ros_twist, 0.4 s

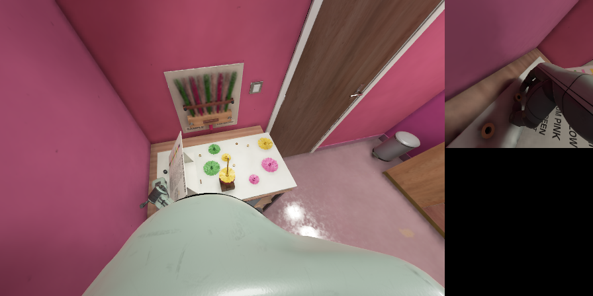R 517 291 23, 0 0 -100, 97 24 0, 18, tips 22 30 128, 23 82 130, 8 53 89, -14 48 80. Base. Head -14 55. Camera 100 -17 998, 56 -14 -82, -24 -97 0

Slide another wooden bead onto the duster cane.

twist: {linear: {x: 0.005, y: -0.001, z: -0.025}, angular: {x: 0.00, y: 0.01, z: 0.00}}
gripper: {position: 0.010}
thumb: {thumb_x: 0.000, thumb_y: 0.011, thumb_z: -0.002}
index: {index_x: 0.000, index_y: -0.008, index_z: 0.000}
middle: {middle_x: 0.000, middle_y: 0.000, middle_z: -0.003}
ring: {ring_x: 0.000, ring_y: 0.000, ring_z: 0.000}
cmd_vel: {linear: {x: 0.000, y: 0.000}, angular: {z: 0.000}}
head: {pan: 0.00, tilt: 0.00}
